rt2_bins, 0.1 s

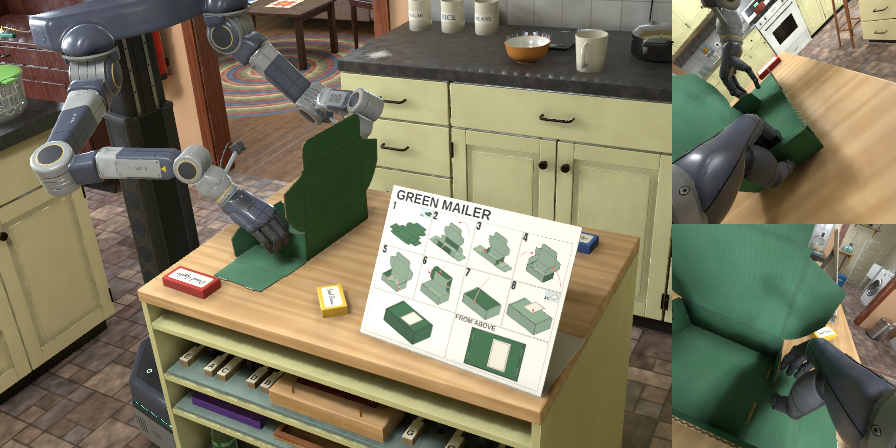R 593 -162 56, -2 35 -93, 99 10 1, 37, tips 15 21 124, 21 74 125, 4 73 125, -12 73 121, -27 75 109. L 543 80 34, 0 -6 -100, -4 100 -6, 2, tips 16 -36 123, 21 -53 125, 3 -53 125, -12 -53 121, -27 -53 108. Base. Camera 1815 -1149 885, -64 62 -46, 73 68 -9

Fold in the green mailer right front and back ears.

0 130 141 127 126 119 129 160 128 128 128 128 128 128 128 128 128 128 128 128 128 128 128 128 128 128 128 128 128 255 128 128 128 128 128 128 128 128 128 128 128 128 128 128 128 128 128 128
